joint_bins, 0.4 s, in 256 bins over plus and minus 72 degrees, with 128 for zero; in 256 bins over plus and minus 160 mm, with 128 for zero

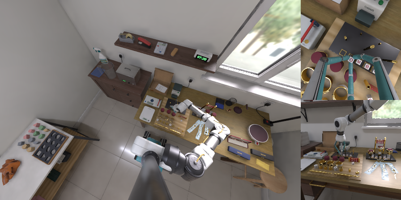R joints 64 37 -96 87 -122 51 -28, 553 -77 66, 29 16 -94, 1 -99 -17, 15, tips 0 -11 199, 12 7 199, -14 8 199. Torso joints 505. Base. Camera 34 16 1258, 39 17 -91, 38 -92 0

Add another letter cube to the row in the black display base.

128 128 128 128 128 127 127 1 128 128 128 127 130 128 129 129 128 128 128 128 128
